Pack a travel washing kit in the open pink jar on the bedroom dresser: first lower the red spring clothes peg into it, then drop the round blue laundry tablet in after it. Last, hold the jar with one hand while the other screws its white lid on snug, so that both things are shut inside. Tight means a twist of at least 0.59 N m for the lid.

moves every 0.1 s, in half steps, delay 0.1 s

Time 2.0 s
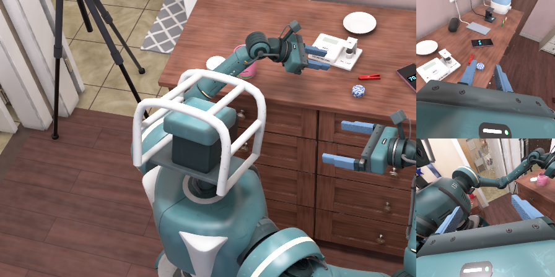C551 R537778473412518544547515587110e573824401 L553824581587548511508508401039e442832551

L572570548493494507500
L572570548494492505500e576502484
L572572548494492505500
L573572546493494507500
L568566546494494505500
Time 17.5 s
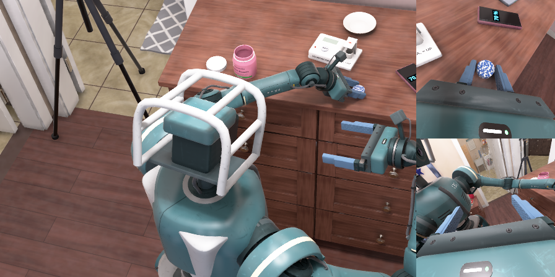C551 R537778473412518544546515587110e573824401 L574860585576562521527500404039e461827551

hold
L500500500500500500497
hold
L500500500500500500497
hold
L500500500500500500497
L500500500500500500497
L500500500500500500497
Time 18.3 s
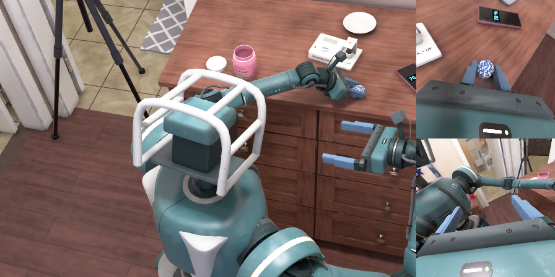C551 R537778473412518544546515587110e573824401 L574860585576562521527500404035e461827551

L500500500500500500497
L500500500500500500497
hold
L500500500500500500497
L497496500
L486480505
L468462513
L441450522500500497500
L421448530
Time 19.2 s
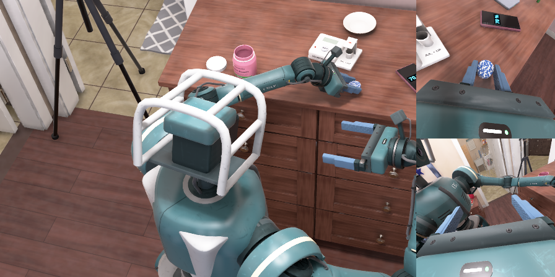C551 R537779473412518544546515587110e573824401 L568853588576561521527500404035e454825554

L407452535500500497500
L404458535
L403464536500500497500
L403466536
L403466536501502499500
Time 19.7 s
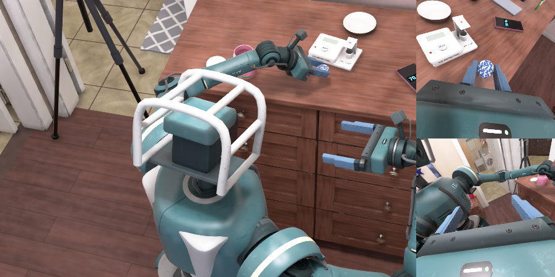C551 R537778473412518544546515587110e573824401 L542842597578559522527500404035e430818559

L403464536501502499500
L403464536500500497500
L403464536500500497500
L403466536500500497500
L404466538
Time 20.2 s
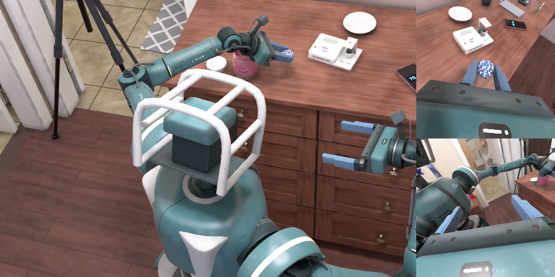C551 R537778473412518544546515587110e573824401 L516832607579557522527500404035e407803558

L404468538500500497500
L407472535
L416488530
L424506527500502497500
L443526524500500497500
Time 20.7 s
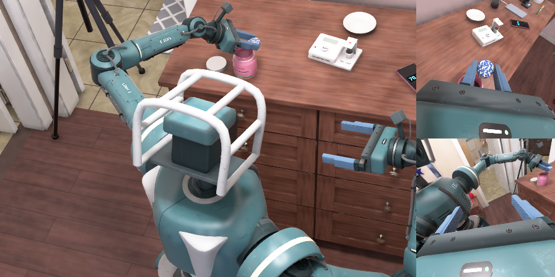C551 R537778473412518544546515587110e573824401 L491828616580555522527501404035e395781553

L466534516
L486534505
L496526501
L499514499
hold
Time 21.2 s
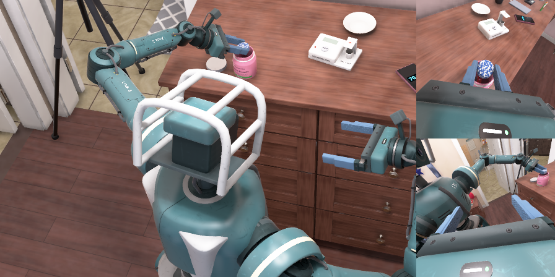C551 R537779473412518544546515587110e573824401 L488835618581555523527500404035e395781553

hold
L501500499500500500540
hold
hold
hold
hold
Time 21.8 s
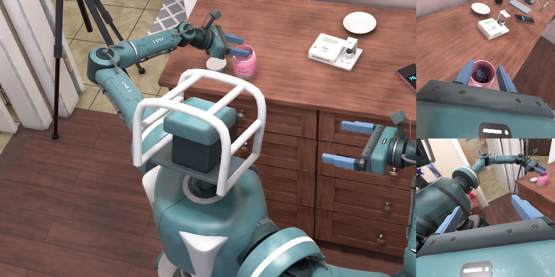C551 R537778473412518544546515587110e573824401 L488834618581555523527500404065e395781553

hold
hold
hold
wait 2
L484482507500500500513
L466468516
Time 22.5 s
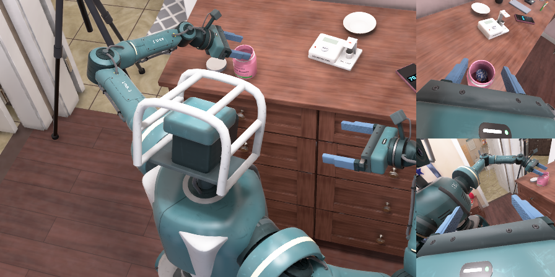C551 R537779473412518544546515587110e573824401 L487833618581555523527500404079e395780552

L437480529
L418512535
L421552536
L437580529499500499500
L455588520
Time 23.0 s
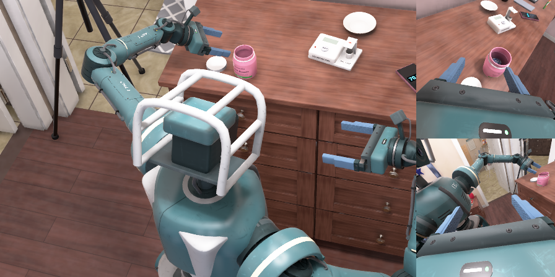C551 R537778473412518544546515587110e573824401 L469840626581554523527500404088e393781552

L470582515
L483562508
L494542503
L499520501
hold
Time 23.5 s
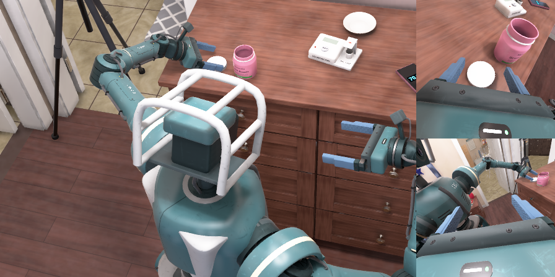C551 R537778473412518544546515587110e573824401 L465854628581554522527500404088e396789554

hold
hold
L497504503500500500494
L496512507
L497522506
L499526501
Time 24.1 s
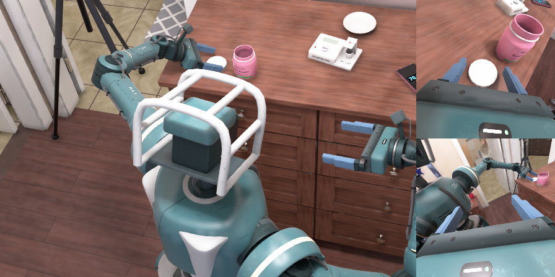C551 R537778473412518544546515587110e573824401 L464857629581554523527500404082e397791554

L499522501
L500514500
L500508500
hold
hold
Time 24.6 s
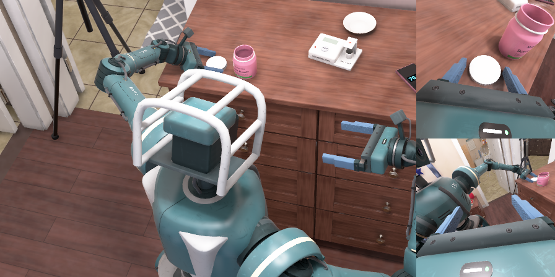C551 R537778473412518544546515587110e573824401 L464860629581554523527500404082e398793555

L500504500499500501495
hold
L501504499499500501495
hold
L502504496500502500495
hold
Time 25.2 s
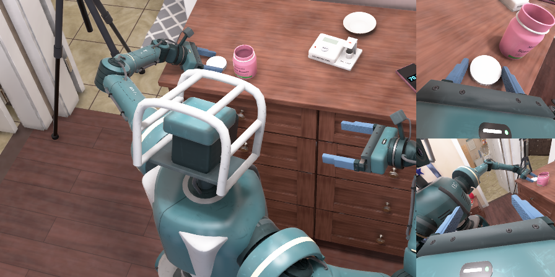C551 R537778473412518544546515587110e573824401 L464860629581554523527501404068e398793555

L501504499499500501495
L501504499499500501500
hold
hold
L499478499499500501495
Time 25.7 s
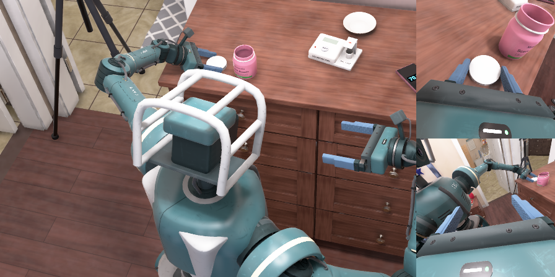C551 R537778473412518544546515587110e573824401 L464860629581554523527501404067e398793555

L499450499
L499416501
L503400497
L514394495
L532406487
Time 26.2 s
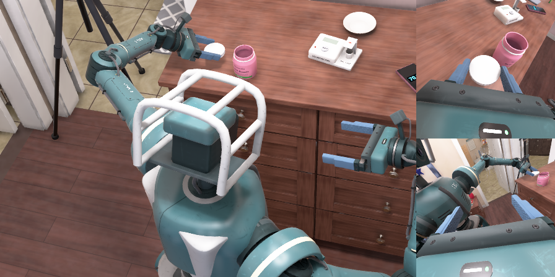C551 R537778473412518544546515587110e573824401 L465839628580555523527500404067e393781552

L560436474
L583470463
L588494462
L576502467501500499500
L553512478
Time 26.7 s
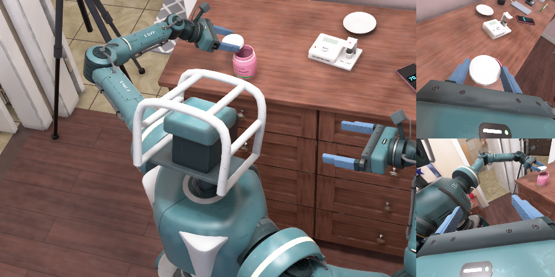C551 R537778473412518544546515587110e573824401 L485831620581555523527500404067e394779552

L532520487
L513524493
L504518499
L500510500
hold
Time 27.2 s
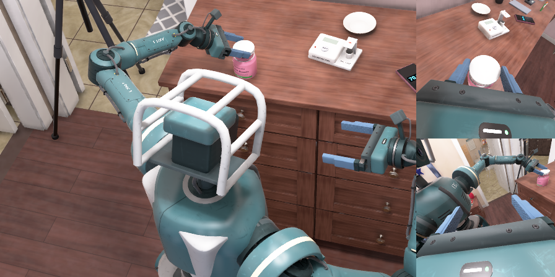C551 R537778473412518544546515587110e573824401 L488835618581554523527500404067e395783553

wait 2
L499502501
L499504501
L500508500
L500510500
L500512500
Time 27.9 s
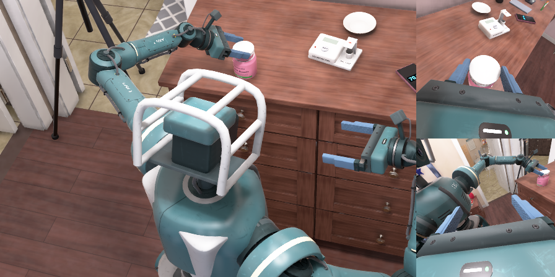C551 R537778473412518544546515587110e573824401 L488837619581554523527500404067e395783553

L500512500
L501512499
L501512499
L499516499
L500500500500500500500
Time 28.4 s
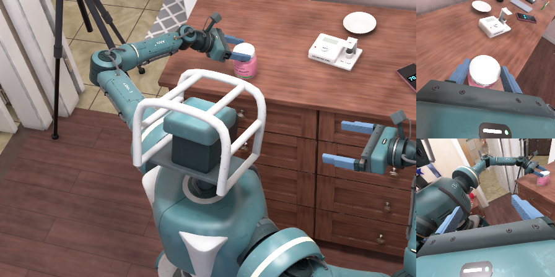C551 R537778473412518544546515587110e573824401 L488838619581554523527500404067e396785553

hold
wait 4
L499504499499500501500
L499506499
hold
hold
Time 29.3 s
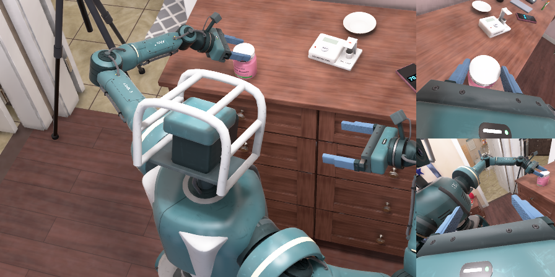C551 R537779473412518544546515587110e573824401 L488838618581554523527500404067e396784553

L500500500500500500500
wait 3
R500506508503498492491 L500500500500500500540
R497512517508496485500 L500500500500500500540
R496520525512494475491 L501500501500500500540
R496524531515494469491 L500500500500500500534
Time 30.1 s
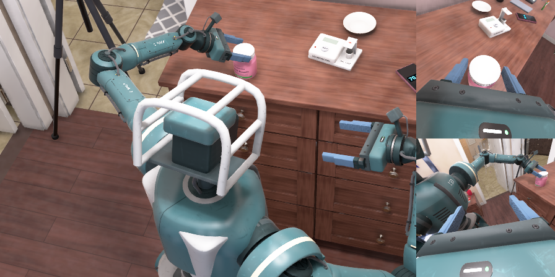C551 R536781476413525543545506589096e573823404 L488838619581554523527500404085e396784553

R497526535515492467495
R497526535515490467500 L500502500
R497526532514488468500 L500512500502502493500
R497526532514488468500 L500524500503502486500
R497526532514488468500 L501534501505500476500
